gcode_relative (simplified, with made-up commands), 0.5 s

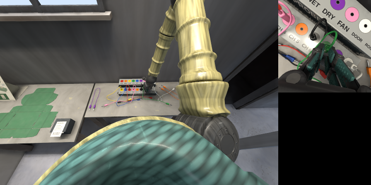R 580 -398 75, 29 -4 -96, -15 -99 0, 13. Base. Head -30 54. Camera 111 -37 836, 50 -30 -81, -51 -86 0

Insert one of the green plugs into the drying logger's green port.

G91 G1 X0.1 Y-0.3 Z9.3 A0.5 B-0.1 C-0.1 S23.9
